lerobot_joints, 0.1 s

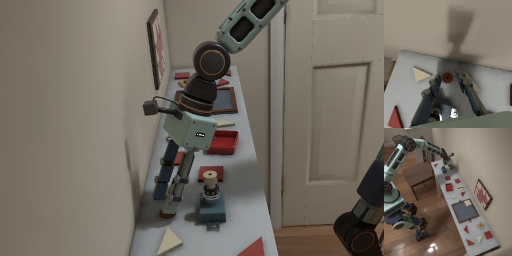R joints -10 53 -11 80 26 24 155, 734 52 40, 42 7 -90, 15 -99 0, 44. Torso joints 385. Base. Camera 839 725 518, -22 -87 -44, -95 29 -8
{"j1.pos": -10.3, "j2.pos": 52.7, "j3.pos": -11.1, "j4.pos": 80.2, "j5.pos": 25.6, "j6.pos": 24.2, "j7.pos": 155.4, "grip.pos": 32, "t1.pos": 385.1, "forward.pos": 0.0, "left.pos": 0.0, "turn_left.pos": 0.0}

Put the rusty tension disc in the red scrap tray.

{"j1.pos": -10.8, "j2.pos": 53.2, "j3.pos": -11.3, "j4.pos": 79.9, "j5.pos": 25.7, "j6.pos": 24.1, "j7.pos": 155.8, "grip.pos": 32, "t1.pos": 385.1, "forward.pos": -0.1, "left.pos": 0.1, "turn_left.pos": 0.0}
